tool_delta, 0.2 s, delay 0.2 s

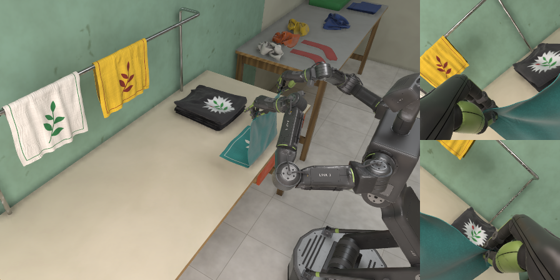R 367 872 1453, -33 93 18, -83 -37 42, 0, tips 14 46 123, 22 52 126, 5 50 127, -13 47 122, -28 49 109. L 231 869 1246, -30 92 24, 72 38 -58, 0, tips 15 -45 123, 22 -52 126, 5 -48 126, -12 -47 121, -28 -88 110. Base. Camera 1968, 2 63 77, 100 -3 0

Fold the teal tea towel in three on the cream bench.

R496526541505500500500t505533481i497476488m500487493l500501500 L496474541496500500500t505466480i497524488m500512493r500499500l500499500 B500500500
